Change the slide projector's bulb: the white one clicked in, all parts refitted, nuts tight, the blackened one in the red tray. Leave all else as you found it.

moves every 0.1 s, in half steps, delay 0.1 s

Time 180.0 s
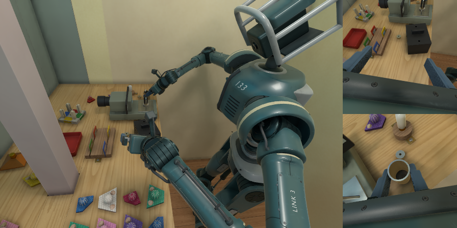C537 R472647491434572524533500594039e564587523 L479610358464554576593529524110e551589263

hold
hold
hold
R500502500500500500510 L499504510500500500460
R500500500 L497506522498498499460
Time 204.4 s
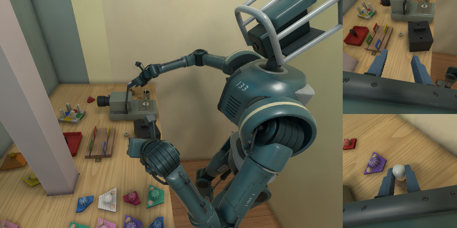C537 R444638505428564527535500594022e552588517 L479610356464554576593528524050e544640303

R537424440500490500500
R539426437500488500500
R539426435501484498500
R540428433501484498500
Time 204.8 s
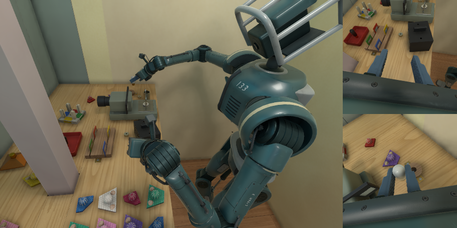C537 R452622492426564521527499596022e557582520 L479610356464554576593528524050e544640303

R540430431498484499500
R540434431498482499500
R541442429500482500500
R541456427500484500500e494480498
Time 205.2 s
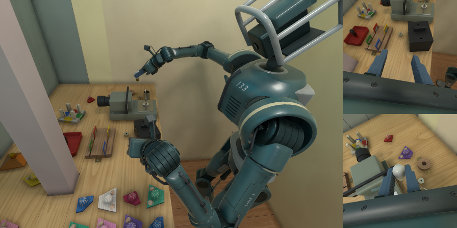C537 R461607477424564511515500599022e558578520 L479610356464554576593528524050e544640303

R538480432500488500500e492488500
R533508441500488500500e492498498
R527538452500488500500
R522560463500490500500
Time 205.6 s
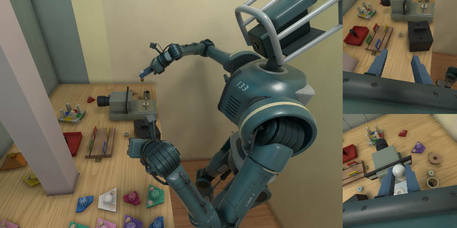C537 R469605463423564504505499600022e557577520 L479610356464554576593528524050e544640303

R515582471500490500500
R508594480500488500500
R505588489500490500500
R504574495500494500500
